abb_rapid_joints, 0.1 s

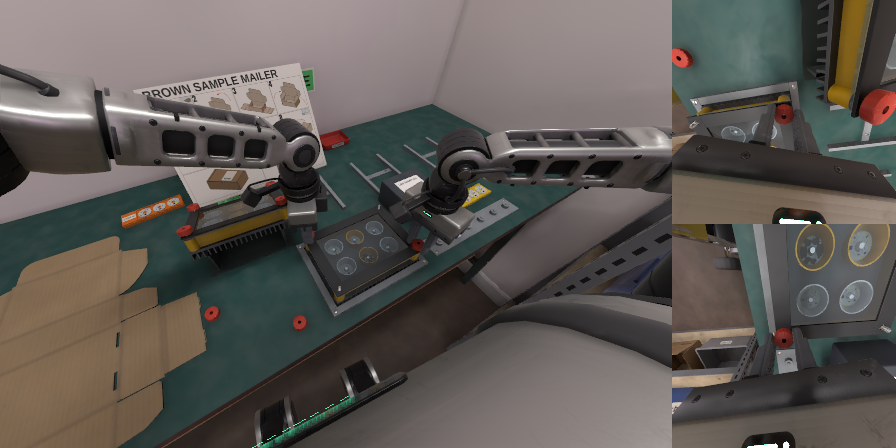R joints 73 82 -87 134 -102 81 128, 297 -298 74, 0 0 -100, 96 26 0, 25. L joints 101 -7 -117 78 108 -66 152, 412 -89 76, 0 0 -100, 96 -28 0, 24. Torso joints 354. Base. Head -23 50. Camera 111 -30 462, 59 -25 -77, -39 -92 0
T_ROB_R: MoveAbsJ [72.9,81.5,-87.4,134.0,-102.0,81.5,128.0], vmax, fine, tool0;
T_ROB_R: g_MoveTo 24.9;
T_ROB_L: MoveAbsJ [101.4,-7.1,-116.5,77.8,108.5,-65.7,152.0], vmax, fine, tool0;
T_ROB_L: g_MoveTo 24.4;
Set_torso [353.7];
Set_base [0.0,0.0,0.0];
Set_head [-22.7,49.9];

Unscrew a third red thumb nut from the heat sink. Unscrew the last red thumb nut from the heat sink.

T_ROB_R: MoveAbsJ [74.1,81.6,-88.6,134.1,-101.9,81.2,98.5], vmax, fine, tool0;
T_ROB_R: g_MoveTo 18.9;
T_ROB_L: g_MoveTo 18.7;
Set_base [-0.1,0.0,0.0];
